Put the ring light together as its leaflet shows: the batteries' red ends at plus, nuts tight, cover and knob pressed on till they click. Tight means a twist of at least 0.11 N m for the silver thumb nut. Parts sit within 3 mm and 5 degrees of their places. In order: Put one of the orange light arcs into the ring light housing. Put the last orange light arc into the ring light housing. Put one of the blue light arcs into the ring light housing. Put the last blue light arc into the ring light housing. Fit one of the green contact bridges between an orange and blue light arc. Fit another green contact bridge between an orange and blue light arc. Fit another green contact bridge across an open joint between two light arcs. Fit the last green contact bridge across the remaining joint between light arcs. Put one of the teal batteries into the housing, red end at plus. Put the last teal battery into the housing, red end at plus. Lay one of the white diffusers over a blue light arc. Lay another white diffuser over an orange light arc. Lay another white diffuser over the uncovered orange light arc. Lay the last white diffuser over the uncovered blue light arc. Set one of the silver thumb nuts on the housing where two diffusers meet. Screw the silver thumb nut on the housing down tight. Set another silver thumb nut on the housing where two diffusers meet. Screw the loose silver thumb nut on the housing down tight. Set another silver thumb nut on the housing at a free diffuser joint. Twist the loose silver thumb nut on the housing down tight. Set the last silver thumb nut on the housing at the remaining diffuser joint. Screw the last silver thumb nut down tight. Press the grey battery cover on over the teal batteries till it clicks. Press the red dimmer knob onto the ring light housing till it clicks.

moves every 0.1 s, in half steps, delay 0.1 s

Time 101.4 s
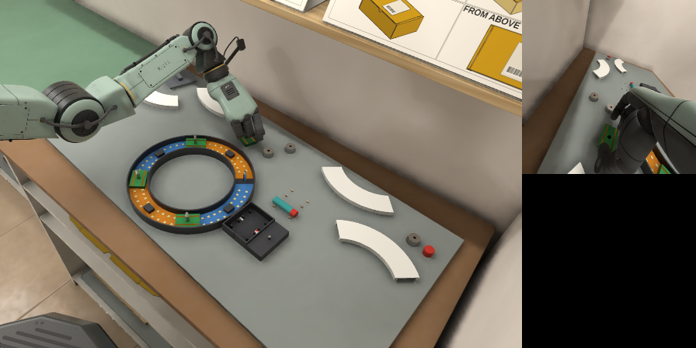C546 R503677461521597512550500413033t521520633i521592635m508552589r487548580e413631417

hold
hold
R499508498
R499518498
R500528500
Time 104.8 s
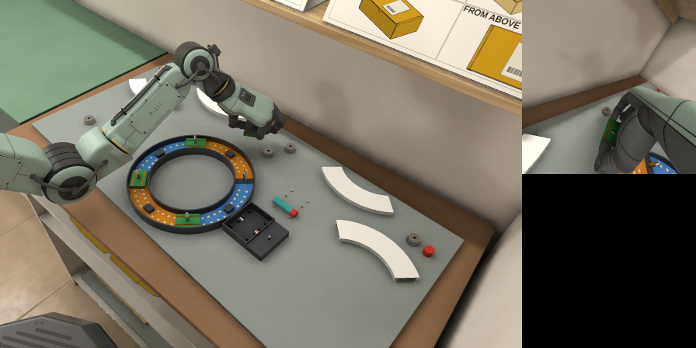C546 R506669450503597524599500489028t522524631i522589631m508554576r486551567e411653391

R503500473500450500500
R500500472503450501500
R500500472501450502500
R500500472501450502500
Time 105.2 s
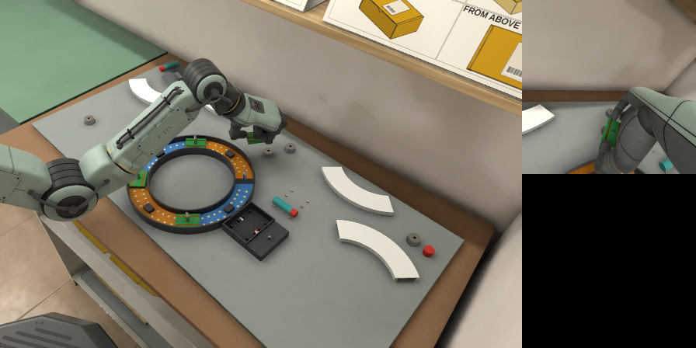C546 R506669444494597523596500527028t522524631i522589631m508554576r486551567e415654383

R498500471501450502500
R495500470501450502500
R493500471501450502500
R492500469501450502500
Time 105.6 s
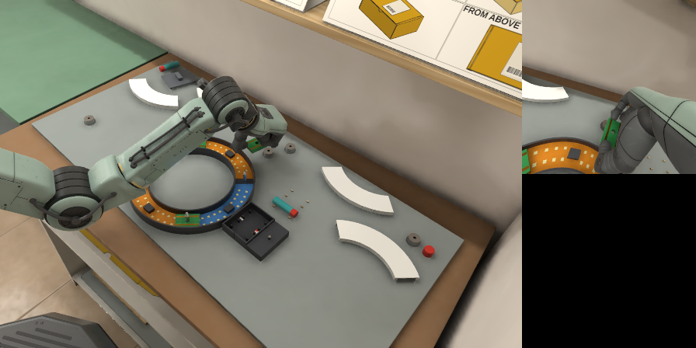C546 R505669438485597519578500562028t522524631i522589631m508554576r486551567e421651377

R490500468501450502500
R490500468501450502500
R488500468501450502500
R486500469501450502500
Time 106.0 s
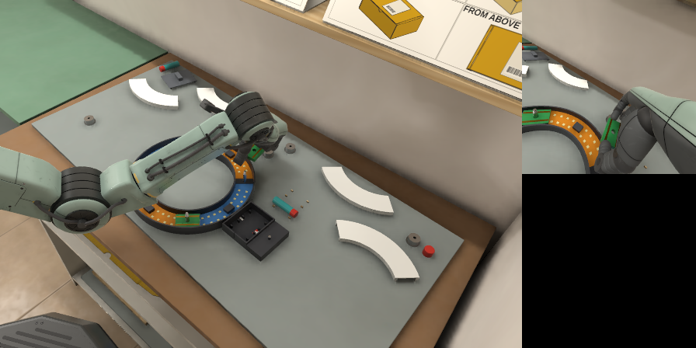C546 R503669430479597512549500587028t522524631i522589631m508554576r486551567e428645373

R485500467498450501500
R484500470498452501500
R486500473499458503500
R490500478499466503500
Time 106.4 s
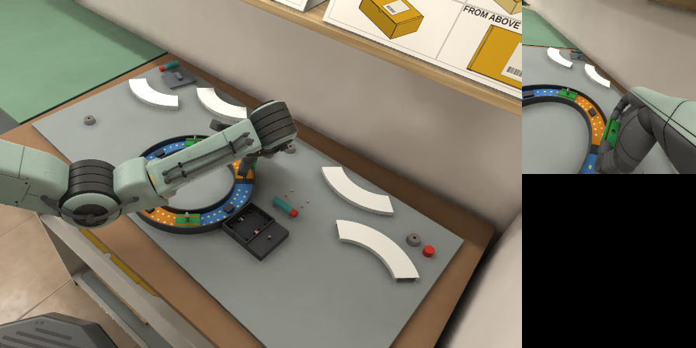C546 R499669423477597503513500599028t522524631i522589631m508554576r486551567e434638371

R492504486500478500500
R495510493500488500500
R497512497
R500506500
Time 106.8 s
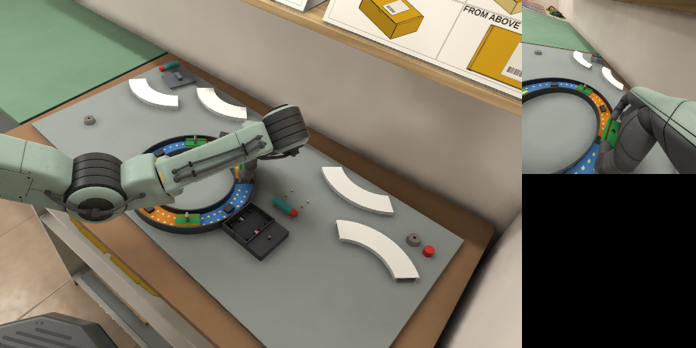C546 R498670420476597500498500600028t522524631i522589631m508554576r486551567e436635371

hold
hold
hold
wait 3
R498504501496500501500
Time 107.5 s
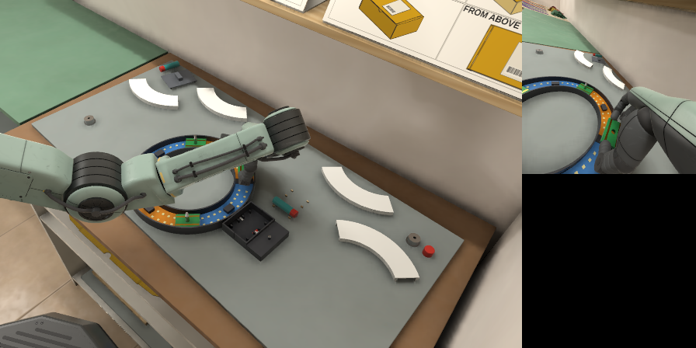C546 R498671420476597500498500600028t522524631i522589631m508554576r486551567e436635371

R497508499494502500500
R500512500t502508498i501493499
R500516500498500501500
R500524500
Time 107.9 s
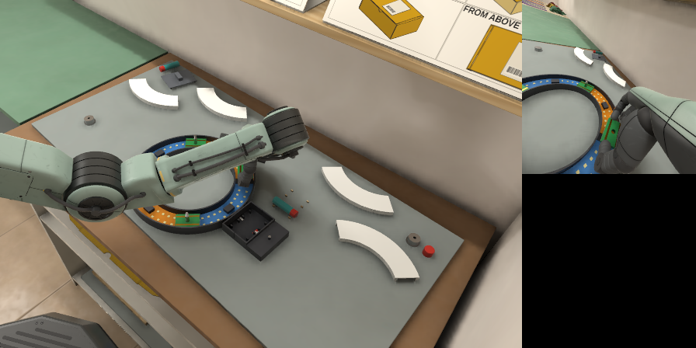C546 R498674420475597497499503600028t523524631i522589632m508554576r486551567e436636372

R500530500
R497530499
R499526498
R500518500
